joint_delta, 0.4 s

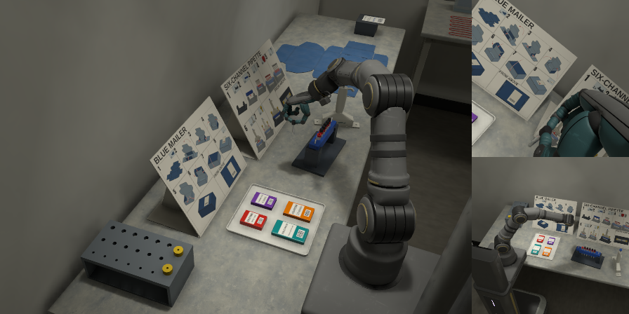R joints 63 26 2 89 42 57 -76, 376 -355 228, 1 15 -99, 100 -8 0, 2, tips 15 28 90, 15 48 92, 6 37 53. Torso joints 573. Base. Camera 104 736 991, 30 -72 -63, -92 -40 2

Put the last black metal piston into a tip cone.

R592686480271521588443498t501507497i501494497m500500500
